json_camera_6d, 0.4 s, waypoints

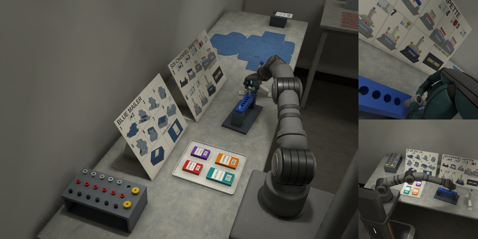R 330 -129 1549, 2 77 63, -56 -52 65, 4, tips 15 27 91, 16 50 91, 5 37 55. Base. Camera 991, 2 -78 -63
{"arm": {"position": [0.330, -0.129, 1.549], "rotation": [-0.828, 0.369, -0.421, -0.560, -0.515, 0.649], "gripper": 0.004, "thumb": [0.015, 0.027, 0.091], "index": [0.016, 0.050, 0.091], "middle": [0.005, 0.037, 0.055]}, "base": [0.000, 0.000, 0.000]}

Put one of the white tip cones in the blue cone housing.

{"arm": {"position": [0.330, -0.111, 1.563], "rotation": [-0.828, 0.370, -0.421, -0.560, -0.516, 0.648], "gripper": 0.002, "thumb": [0.015, 0.028, 0.091], "index": [0.016, 0.049, 0.091], "middle": [0.005, 0.037, 0.055]}, "base": [0.000, 0.000, 0.000]}
